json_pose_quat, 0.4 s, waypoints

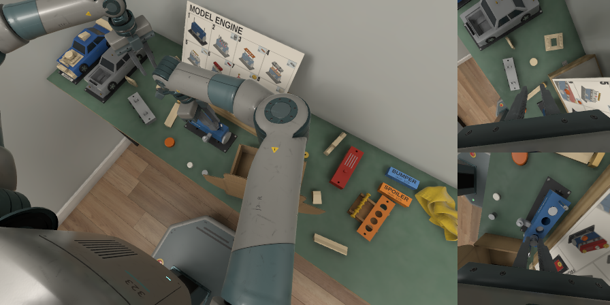R 550 120 961, 9 -34 -94, 96 26 0, 21. L 597 409 1042, 0 0 -100, 91 -42 0, 34. Base. Camera 270 -159 1698, 27 23 -94, 50 -86 -7
{"right": {"position": [0.550, 0.120, 0.961], "rotation": [0.139, 0.597, 0.783, -0.109], "gripper": 0.021}, "left": {"position": [0.597, 0.409, 1.042], "rotation": [0.001, -0.842, -0.540, 0.001], "gripper": 0.034}, "base": [0.000, 0.000, 0.000]}

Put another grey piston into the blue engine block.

{"right": {"position": [0.551, 0.119, 0.960], "gripper": 0.000}, "left": {"rotation": [0.001, -0.842, -0.539, 0.001]}}
